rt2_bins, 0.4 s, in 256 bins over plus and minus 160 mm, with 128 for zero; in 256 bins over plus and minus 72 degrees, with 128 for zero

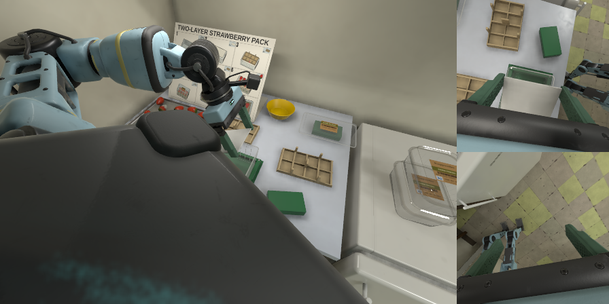R 331 -373 200, 0 0 -100, 0 -100 0, 110. L 365 326 162, 23 -41 -88, -88 -47 -1, 95. Base. Head 53 50. Camera 124 62 526, 39 52 -76, 80 -60 0

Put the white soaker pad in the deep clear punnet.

0 128 128 128 128 128 128 0 125 136 93 119 124 127 45 128 128 128 128 128
